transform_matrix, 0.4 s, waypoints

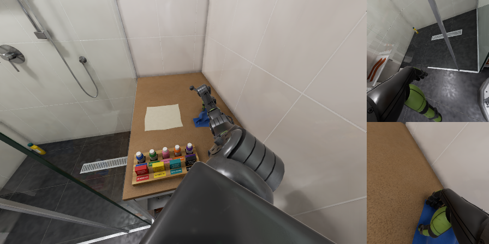R 348 -776 835, 0 -1 -100, -12 -99 1, 55, tips 15 11 124, 21 80 125, 4 82 125, -12 81 121, -28 82 110. L 280 321 724, -17 0 -99, -99 0 17, 96, tips 15 12 123, 21 -106 124, 4 -106 125, -13 -107 122, -28 -104 102. Base. Head -55 45. Camera 66 -66 1416, 41 -58 -71, -82 -57 0
right matrix: 0.993 -0.117 -0.002 0.348 -0.117 -0.993 -0.006 -0.776 -0.001 0.006 -1.000 0.835; gripper: 0.055; thumb: 0.015 0.011 0.124; index: 0.021 0.080 0.125; middle: 0.004 0.082 0.125; ring: -0.012 0.081 0.121; little: -0.028 0.082 0.110
left matrix: -0.001 -0.985 -0.171 0.280 -1.000 0.000 0.004 0.321 -0.004 0.171 -0.985 0.724; gripper: 0.096; thumb: 0.015 0.012 0.123; index: 0.021 -0.106 0.124; middle: 0.004 -0.106 0.125; ring: -0.013 -0.107 0.122; little: -0.028 -0.104 0.102
base: 0.000 0.000 0.000
head: -0.959 0.786

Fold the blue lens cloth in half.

right matrix: 0.993 -0.116 -0.004 0.347 -0.116 -0.993 0.002 -0.774 -0.004 -0.002 -1.000 0.829; gripper: 0.025; thumb: 0.016 0.035 0.122; index: 0.021 0.064 0.124; middle: 0.004 0.071 0.125; ring: -0.012 0.069 0.121; little: -0.028 0.072 0.109
left matrix: -0.001 -0.985 -0.172 0.280 -1.000 0.000 0.004 0.320 -0.004 0.172 -0.985 0.724
base: 0.000 0.001 0.000
head: -0.955 0.785
